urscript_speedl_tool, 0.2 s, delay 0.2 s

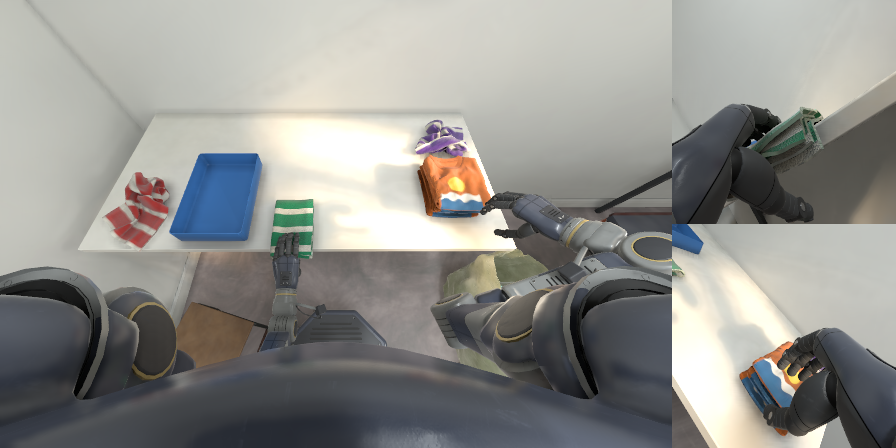R 391 488 268, -19 93 32, -46 -37 80, 44, tips 15 17 124, 21 76 126, 4 77 126, -13 77 122, -27 79 109. L -130 683 270, -1 53 85, 0 85 -53, 90, tips 15 6 124, 22 -99 125, 4 -99 126, -13 -100 121, -28 -98 106. Base. Head 0 62. Camera 666, 0 88 47, 100 0 0

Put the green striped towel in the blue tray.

speedl(in_tool([0.000, 0.000, 0.000, 0.00, 0.00, 0.00]), a=5) # right
rq_move(137) # right
set_thumb([0.000, 0.000, 0.000]) # right
set_index([0.000, 0.000, 0.000]) # right
set_middle([0.000, 0.000, 0.000]) # right
set_ring([0.000, 0.000, 0.000]) # right
set_little([0.000, 0.000, 0.000]) # right
speedl(in_tool([-0.001, -0.039, -0.017, 0.11, 0.03, 0.02]), a=5) # left
rq_move(16) # left
set_thumb([0.000, 0.000, 0.000]) # left
set_index([-0.002, -0.005, 0.000]) # left
set_middle([0.000, 0.000, 0.000]) # left
set_ring([0.000, 0.000, 0.000]) # left
set_little([0.000, 0.000, 0.000]) # left
set_base([0.000, 0.000, 0.00])
set_head([0.00, 0.00])
